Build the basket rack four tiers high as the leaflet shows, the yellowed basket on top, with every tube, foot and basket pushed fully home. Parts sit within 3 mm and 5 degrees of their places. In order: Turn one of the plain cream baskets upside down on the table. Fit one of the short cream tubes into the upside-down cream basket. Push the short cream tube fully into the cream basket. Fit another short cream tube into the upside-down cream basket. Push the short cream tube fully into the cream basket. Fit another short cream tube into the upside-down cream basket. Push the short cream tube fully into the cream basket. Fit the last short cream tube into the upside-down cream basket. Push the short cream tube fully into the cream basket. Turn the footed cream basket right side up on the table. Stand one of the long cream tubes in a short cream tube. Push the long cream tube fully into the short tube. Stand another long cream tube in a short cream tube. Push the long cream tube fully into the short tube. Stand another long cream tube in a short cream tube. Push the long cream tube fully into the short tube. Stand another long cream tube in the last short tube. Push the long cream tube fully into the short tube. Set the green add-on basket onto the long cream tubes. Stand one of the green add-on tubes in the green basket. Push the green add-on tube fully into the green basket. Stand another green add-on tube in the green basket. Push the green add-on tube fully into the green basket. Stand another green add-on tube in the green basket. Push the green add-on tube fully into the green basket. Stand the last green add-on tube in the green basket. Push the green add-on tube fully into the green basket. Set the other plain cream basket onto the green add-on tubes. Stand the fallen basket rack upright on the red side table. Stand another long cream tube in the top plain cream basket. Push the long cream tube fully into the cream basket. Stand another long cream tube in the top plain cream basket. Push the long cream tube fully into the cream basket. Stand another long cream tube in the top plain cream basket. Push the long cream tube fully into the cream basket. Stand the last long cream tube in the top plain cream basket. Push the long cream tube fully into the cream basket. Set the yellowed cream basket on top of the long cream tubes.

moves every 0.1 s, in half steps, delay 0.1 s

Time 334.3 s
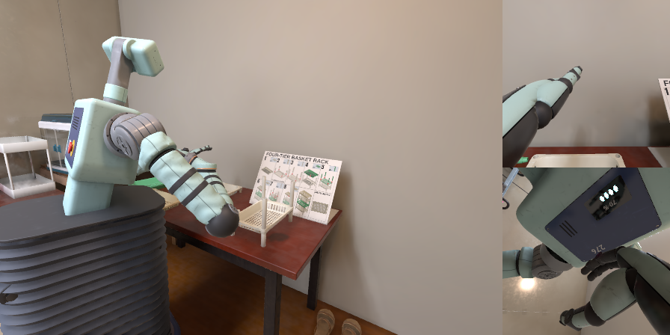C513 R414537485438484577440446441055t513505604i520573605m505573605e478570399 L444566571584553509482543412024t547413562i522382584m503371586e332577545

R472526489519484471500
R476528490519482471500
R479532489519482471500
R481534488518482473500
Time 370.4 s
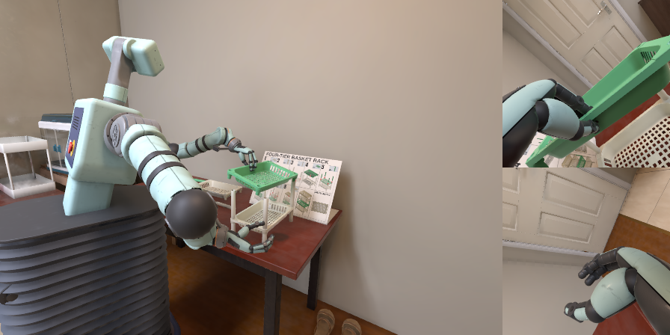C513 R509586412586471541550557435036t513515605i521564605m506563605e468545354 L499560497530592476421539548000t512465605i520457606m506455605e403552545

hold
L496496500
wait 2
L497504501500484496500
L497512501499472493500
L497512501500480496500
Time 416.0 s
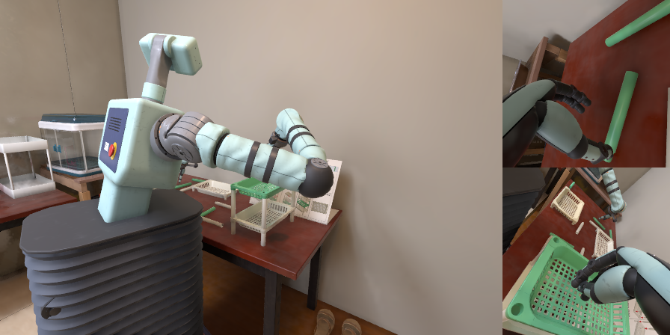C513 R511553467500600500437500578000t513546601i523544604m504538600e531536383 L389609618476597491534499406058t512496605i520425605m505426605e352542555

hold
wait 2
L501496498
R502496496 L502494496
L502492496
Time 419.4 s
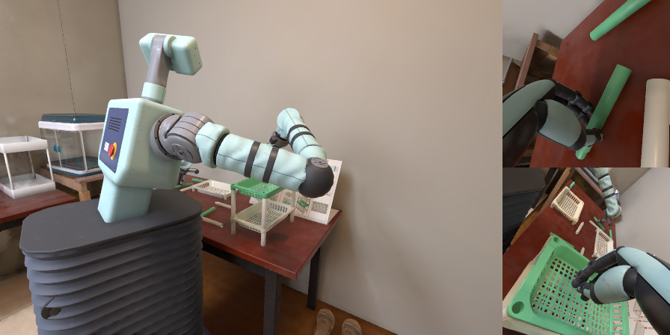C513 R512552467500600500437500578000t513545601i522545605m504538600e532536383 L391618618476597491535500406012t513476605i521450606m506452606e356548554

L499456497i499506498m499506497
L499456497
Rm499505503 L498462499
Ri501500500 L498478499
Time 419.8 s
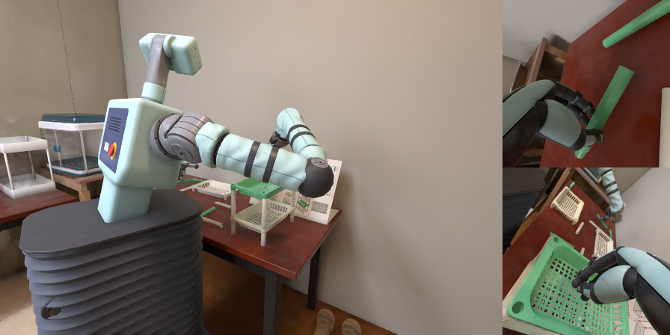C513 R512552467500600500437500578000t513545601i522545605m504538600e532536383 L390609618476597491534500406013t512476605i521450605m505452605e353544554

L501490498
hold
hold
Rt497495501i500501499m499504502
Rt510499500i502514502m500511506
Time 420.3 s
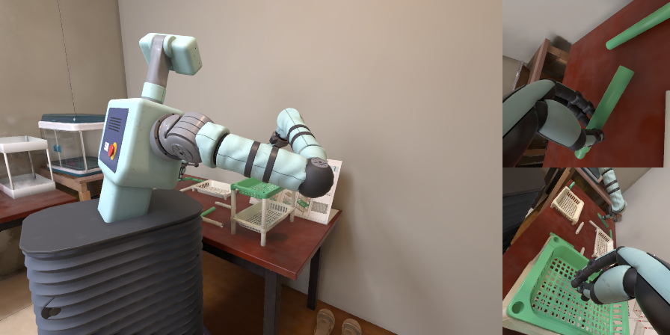C513 R512552467500600500437500578000t513545601i523544604m504538600e532536383 L391608618476597491534500406013t512476605i521450605m505452605e353543555

Rt527509492i504539500m500535511
Rt534521480i503561488m499564502
Rt526532469i499559476m500576480
Rt508533467i499536479m500556475
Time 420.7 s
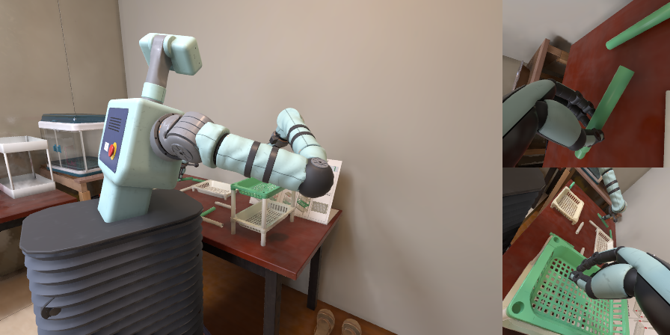C513 R512552467500600500437500578021t543557590i528594601m503587610e532536383 L391608618476597491534500406013t512476605i521450605m505452605e353543555

Ri497515488
Rt495512489i497506493m500509491
Rt496504498
Rt501501499 L504494495499500497500
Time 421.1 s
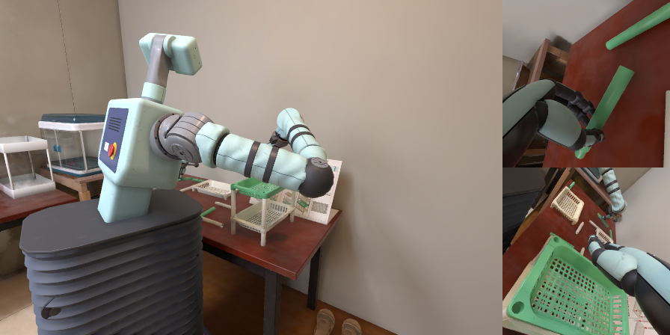C513 R512552467500600500437500578026t547585562i524619583m503629586e532536383 L391608618476597491534500406013t512476605i521450605m505452605e353543555

Rt499502500m501500500 L518486483499502493500
Rt501500501i500501500 L536478471496506488500
Rt500501500i499500501m501499501 L557468456493508480500
Rt500501500 L570462447491510475500t503486496i498506498
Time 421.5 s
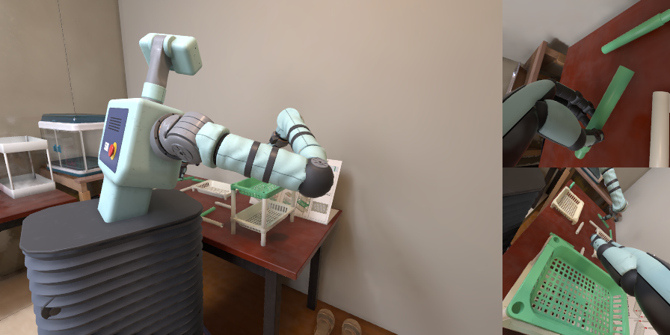C513 R512552467500600500437500578026t547587562i523621580m503630585e532536383 L395606615481598490532497405013t512476605i521450605m505452605e351542555

Rt498501500 L573460444489512474500t503484495i498507497e498486504
Rt499501500 L575460444489512474500t503483494i498508497m500507497
L575460444490510472500
L576460443490510472500t502483495
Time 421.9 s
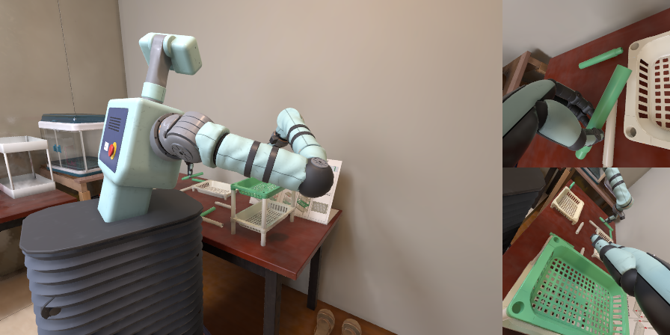C513 R512552467500600500437500578024t546587562i522620582m504629586e531536383 L412598603498599485523485404012t513476605i520450605m505452605e350539555

L576460443490512472500
Rt501500500 L577460445490512472500
L577462445490512472500
L576462443490512472500
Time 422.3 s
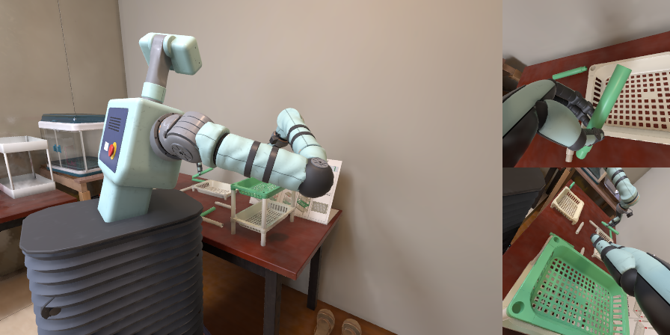C513 R512552467500600500437500578025t547587562i522620582m504629586e531536383 L429590591517596477510476404012t513476605i520450605m506452605e352540556

L576460443490510472500
Rt499500500 L577460445490510472500e533528503
L577462445490512472500e539534501
Rt499500500 L575462444490512472500e540532502
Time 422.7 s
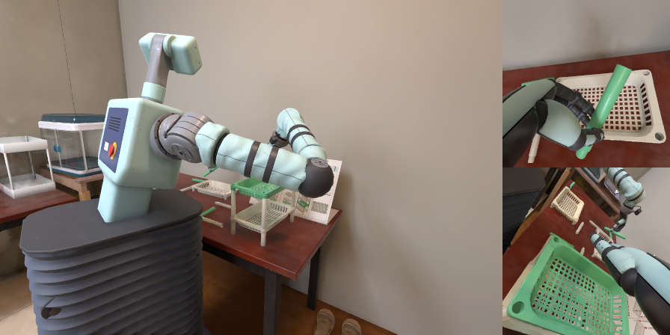C513 R512552467500600500437500578025t548587562i522620582m504629586e531536383 L447582579533589469497468405012t513476605i520450605m506452605e357544557

L575462444490512472500e543530500
R499494502500502500500t498501500 L575462444492512473500e548532498
R499486513500508500500 L575462444492512473500e552534495
R500476526502516501500t500500501 L575464444490510472500e555534492
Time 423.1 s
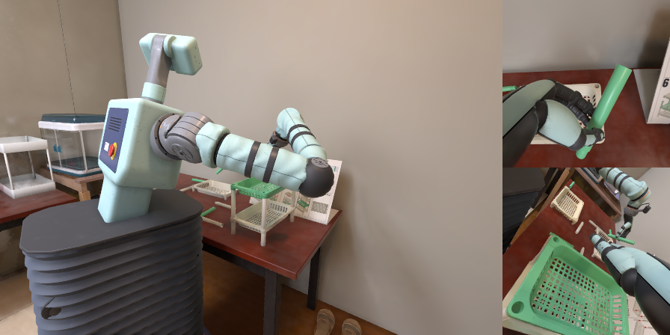C513 R512552467500600500438500578025t547587562i522620582m504629586e532535383 L465574567547578460481464409012t513476605i520450605m506452605e367550557

R502466542505524504500t501499500 L575464444490510472500e558534490
R504462554505530504500t501500500 L575464444490512472500e560534486
R504462558507532503500 L574464446492512473500e563534483
R503464560510532502500 L574464446492510473500
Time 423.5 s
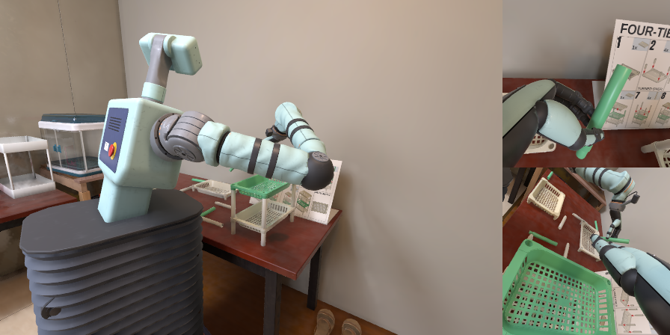C513 R513545478498600502455497589025t547587562i522620582m504629586e534532393 L484565553559562448464463414012t513476605i520450605m506452605e382559554

R503468562512532503500 L577464445490510472500
R502470564514530503500 L577464445490512472500
R503474566516530502500e498512553 L575466444492512473500
R503480571519530501500 L574468446492510473500
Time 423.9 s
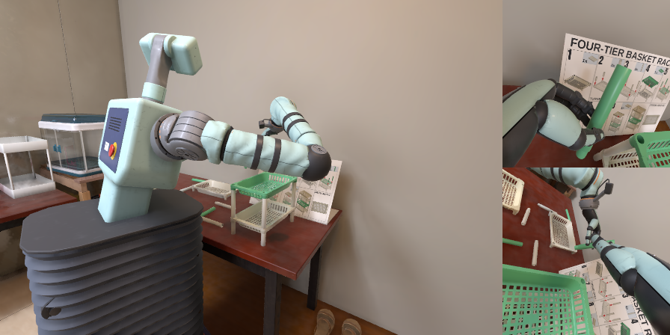C513 R514539490497600509474490596025t547587562i522620582m504629586e535530400 L500558542564548440451465420012t513476605i520450605m506452605e393563551

R504486575522526500500 L568472450491508475500
R502492579523524501500 L559482457494508478500
R501500581526522500500 L543500468496506483500
R502508583529516499500 L528510479496502490500
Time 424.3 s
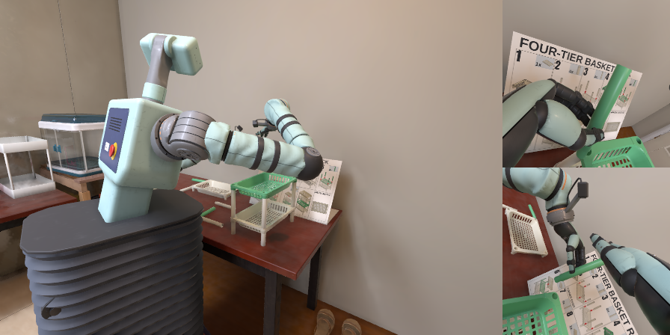C513 R515537508498597524495476597025t547587562i522620582m504629586e533534412 L515552531567532433439471426012t513476605i520450605m506452605e406567544

R503516581529512499500 L513514490498500495500
R503520571525508497500 L504512495500500496500t501486496i499506498m499506498
R501516550519504497500 Lt501488497m499505498
R499510530512502498500 L499498497500500500500
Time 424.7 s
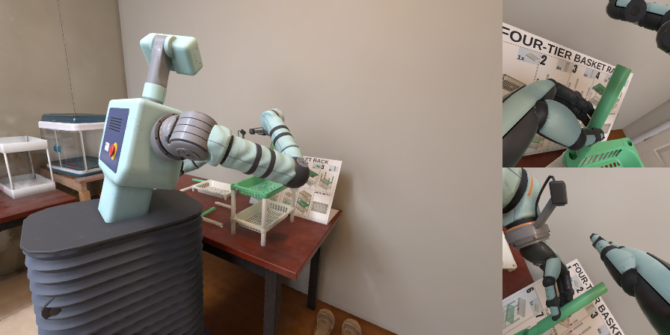C513 R516540526501591542504458591025t547587562i522620582m504629586e527544423 L520555528567527431437473427012t513476605i520450605m506452606e408570540

R500504511507502499500
hold
L498498499
R498498499
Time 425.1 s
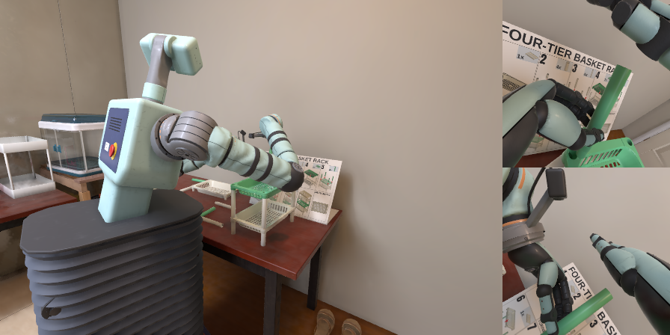C513 R516541530502588547504453588025t547587562i522620582m504629586e525547424 L520555528567527431437473427013t513476605i520450605m505452606e408570540

L496500498
L494504498504502500500
L494510498507504499500
L496510498
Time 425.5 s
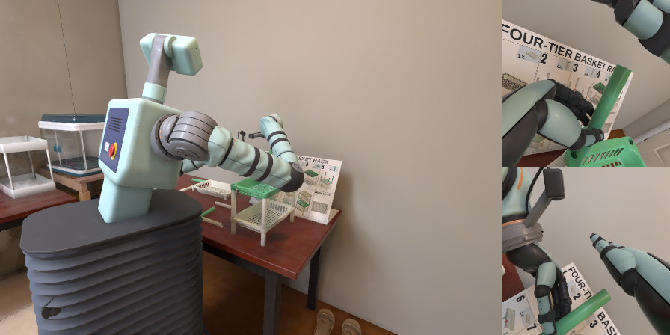C513 R516541530502588547504453588025t547587562i522620582m504629586e525547425 L519556528567528431436475428013t513476605i520450605m505452606e407570540

L497506501
L501502503
L503500503
L503498503
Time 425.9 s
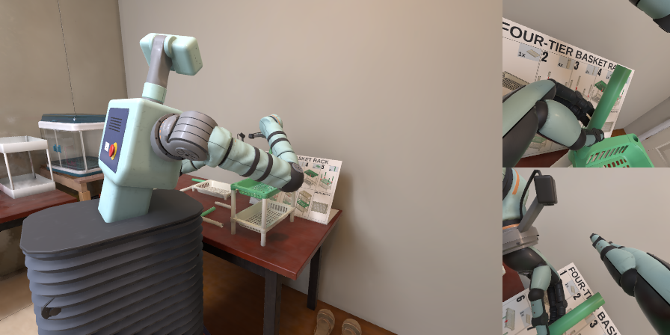C513 R516541530502588547504453588025t547587562i522620582m504629586e525547425 L519558528566529431435476428013t513476605i520450605m505452606e407571540

R499498497 L502496501503500497500
R498504499 L495496496514500488500
R498512499 L491494490523500481500
R498520499 L490494487524500478500
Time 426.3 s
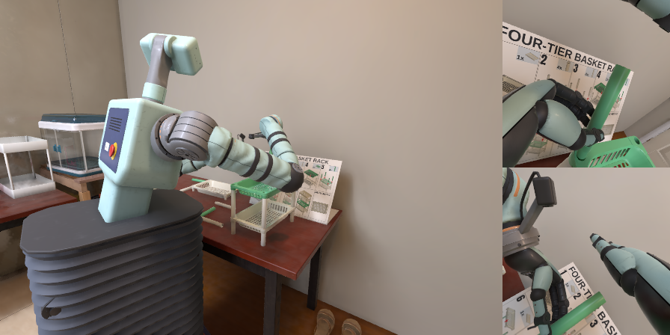C513 R516542530502588547504453588025t547587562i522620582m504629586e525548424 L520558529567529432434481427013t513476605i520450605m505452606e406571539

R498522499 L488496486524500478500
R498522499 L489500489523500481500t501486495m500506497
R500520500 L491500490518500483500t501487496i499505498
R500514500 L493502491511500489500
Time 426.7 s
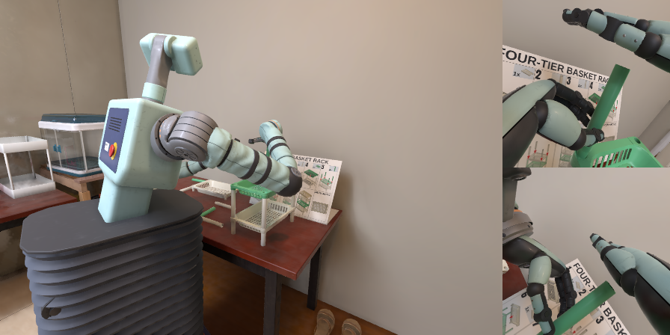C513 R516547530502588547504453588025t547587562i522620582m504629586e523551423 L518558527572531438433506426013t513476605i520450605m505452606e402576535

R498508499 L496500494505500493500m500505498
L497500497
Lt501486496i499507498m499507497
L499498497t501484495
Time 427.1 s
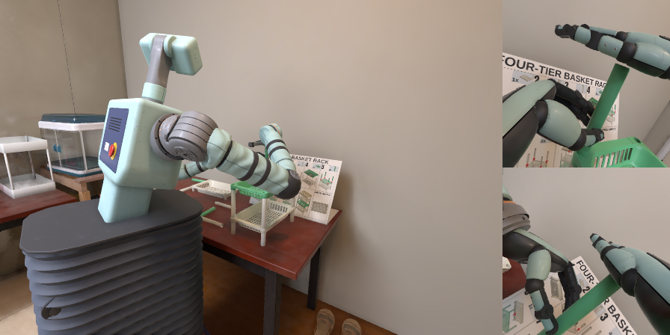C513 R516550531502588547504453588025t547587562i522620582m504629586e523552423 L517559526574530440434513426013t513476604i520449605m506452606e400577534

Lt501483495i498508498m499508496
R498498499
R500504500 L499498497504500502500t501484495
R500510500 L500498496
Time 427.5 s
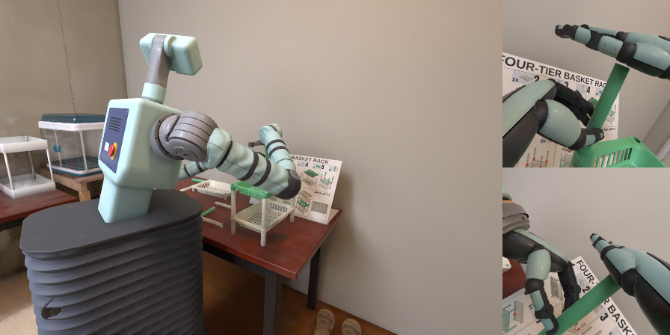C513 R516550531502588547504453588025t547587562i522620582m504629586e523553423 L517559526574530440434514426012t513475604i520449606m506451606e400577534

R498510499 L500498496504500502500
R498508499502500501500
R500508500 L501500498
R502510501 L501502498
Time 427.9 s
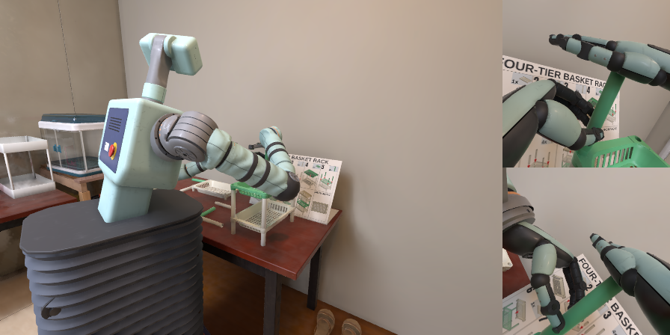C513 R516553531502588547505453588025t547587562i522620582m504629586e522554422 L517559526574532441434515426012t513475604i520449606m506451606e401577534

R502514501503500499500 L503504499
R502520501 L504508500
R502524501 L504510500
R504524502 L504508502
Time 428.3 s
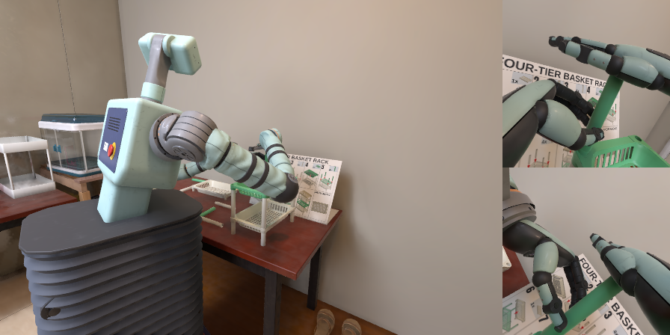C513 R516554531503587548504452587025t547587562i522620582m504629586e521555422 L517560526574532441434515426012t513475604i520449606m506452605e401577534

R504520502502500501500 L502504501
R502522501 L503502499
L504502500
R503524503
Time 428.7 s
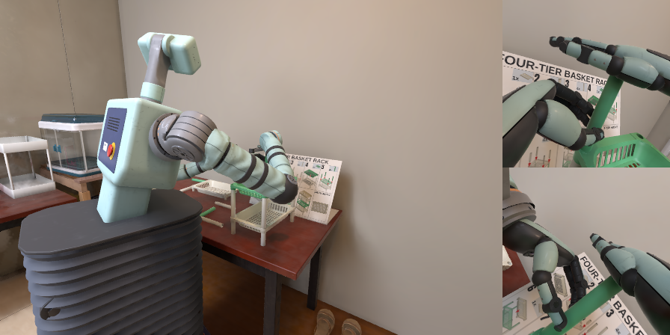C513 R517556531503587549504451587025t547587562i522620582m504629586e521556422 L517561526574532440434515426012t513475604i520449606m506452605e400577534

R498522504
R497522501502500501500
R502522494
R509520493
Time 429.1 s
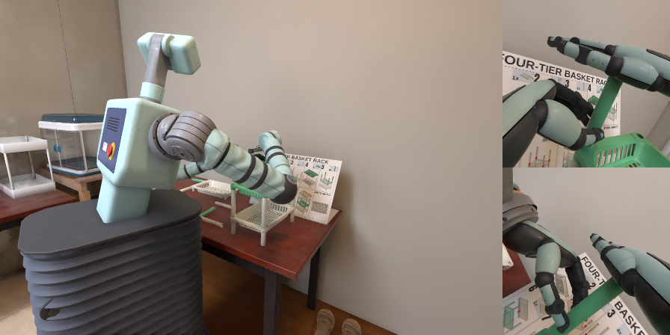C513 R516556531503587549504451587025t547587562i522620582m504629586e521556422 L517561526574532440434515426012t513475604i520449606m506452605e401577534

R514522502
R514522508
R505522509 Lt499484495i499508497
R497522507e483520504
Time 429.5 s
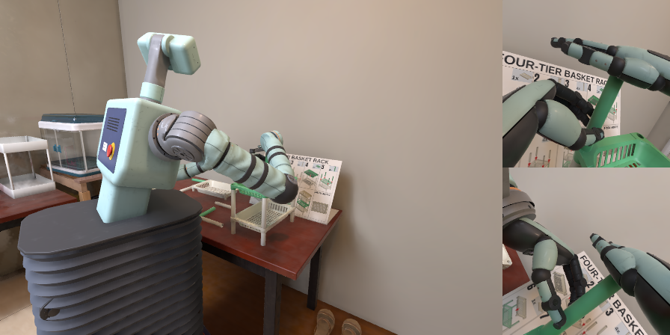C513 R518556531503587548504451587025t547587562i522620582m504629586e521555421 L517561526574532440434515426012t513475604i520449606m506452605e401577534

R497522501
R501522498
L503500499
hold
